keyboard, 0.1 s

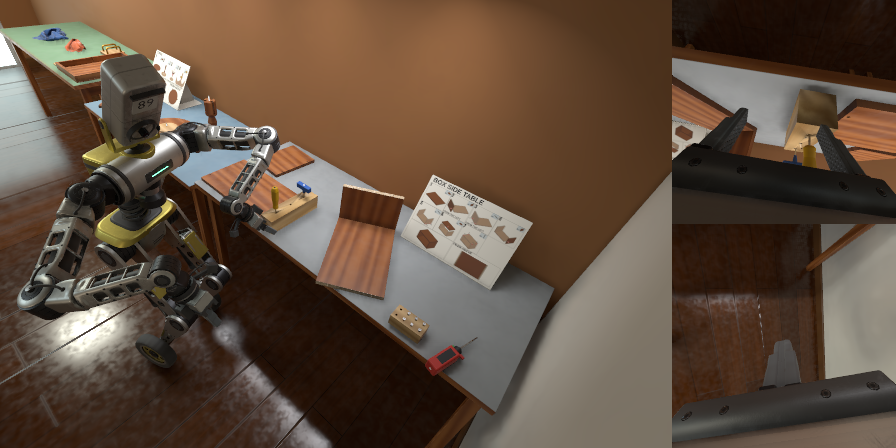R -245 841 521, 44 90 -4, 77 -40 -49, 0. L -190 941 1027, 48 77 43, -68 0 74, 92. Base. Camera 1780, 6 66 75, 100 -9 0

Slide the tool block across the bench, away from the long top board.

R> a1 B -9 0 0.7
